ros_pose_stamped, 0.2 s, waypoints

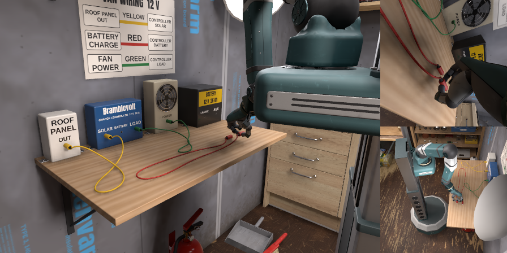R 300 -313 24, -12 -46 -88, 94 -35 5, 4, tips 18 32 106, 18 57 108, 6 44 73. Base. Camera 32 614 322, 44 -85 -27, -89 -46 1
pose: {position: {x: 0.3001, y: -0.3128, z: 0.0240}, orientation: {x: 0.799, y: 0.549, z: -0.187, w: 0.159}}
gripper: {position: 0.0035}
thumb: {thumb_x: 0.0179, thumb_y: 0.0316, thumb_z: 0.1061}
index: {index_x: 0.0185, index_y: 0.0565, index_z: 0.1077}
middle: {middle_x: 0.0059, middle_y: 0.0438, middle_z: 0.0725}
base: {forward: 0.0000, left: 0.0000, turn_left: 0.000}

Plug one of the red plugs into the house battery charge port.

pose: {position: {x: 0.3140, y: -0.3220, z: 0.0617}, orientation: {x: 0.754, y: 0.599, z: -0.224, w: 0.153}}
gripper: {position: 0.0000}
thumb: {thumb_x: 0.0184, thumb_y: 0.0395, thumb_z: 0.1026}
index: {index_x: 0.0206, index_y: 0.0475, index_z: 0.1026}
middle: {middle_x: 0.0059, middle_y: 0.0437, middle_z: 0.0696}
